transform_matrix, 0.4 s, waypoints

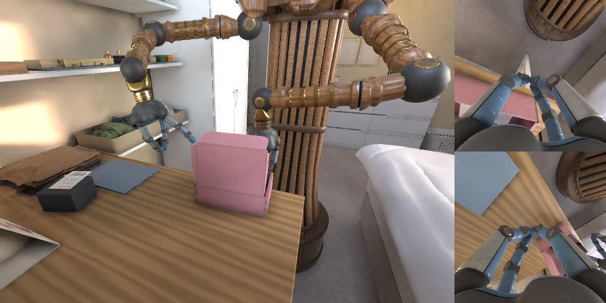R 614 -413 914, -2 22 -98, -7 97 22, 134, tips 0 -13 180, 12 0 180, 1 141 160, -7 2 178. L 452 -60 809, -7 2 -100, -96 26 7, 132, tips 0 10 179, 13 -1 181, 0 -141 160, -13 0 181. Base. Camera 1193 98 1235, -84 -35 -42, -38 93 -1
right matrix: -0.997 -0.071 -0.017 0.614 -0.073 0.973 0.218 -0.413 0.001 0.219 -0.976 0.914; gripper: 0.134; thumb: 0.000 -0.013 0.180; index: 0.012 0.000 0.180; middle: 0.001 0.141 0.160; ring: -0.007 0.002 0.178
left matrix: -0.265 -0.961 -0.072 0.452 -0.964 0.265 0.018 -0.060 0.002 0.074 -0.997 0.809; gripper: 0.132; thumb: 0.000 0.010 0.179; index: 0.013 -0.001 0.181; middle: 0.000 -0.141 0.160; ring: -0.013 0.000 0.181
base: 0.000 0.000 0.000

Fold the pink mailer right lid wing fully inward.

right matrix: -0.997 -0.074 -0.017 0.683 -0.075 0.981 0.178 -0.438 0.003 0.178 -0.984 0.868; gripper: 0.131; thumb: 0.000 -0.010 0.179; index: 0.010 0.000 0.179; middle: 0.000 0.141 0.161; ring: -0.010 0.000 0.179
left matrix: -0.266 -0.954 -0.139 0.449 -0.964 0.263 0.040 -0.058 -0.001 0.145 -0.989 0.802; gripper: 0.117; index: 0.010 0.000 0.179; middle: 0.000 -0.129 0.168; ring: -0.010 0.000 0.179
